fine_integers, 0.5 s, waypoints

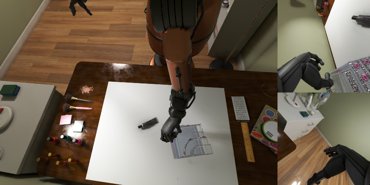R 545 98 304, 0 0 -100, 100 0 0, 81, tips 13 -10 103, 18 89 104, 3 90 105, -11 90 102. L 9 684 163, -40 45 -80, -74 -67 -1, 16, tips 14 -19 90, 14 -59 92, 5 -37 62, -8 -34 55. Camera 81 797 817, 14 -43 -89, -99 -14 -9
54451,9758,30382,22217,22210,2,8060,1251,-1033,10330,1776,8897,10428,329,8961,10529,-1056,8988,10219,873,68398,16314,-25156,11081,8330,1641,1383,-1910,9039,1414,-5932,9171,519,-3689,6203,-830,-3375,5535

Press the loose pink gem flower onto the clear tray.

54450,9778,30371,22212,22210,4,8060,1251,-1032,10330,1776,8897,10428,329,8961,10529,-1056,8988,10219,47,68259,15839,-24181,15745,5361,1651,1383,-2009,9045,1414,-5953,9180,520,-3690,6242,-830,-3384,5543
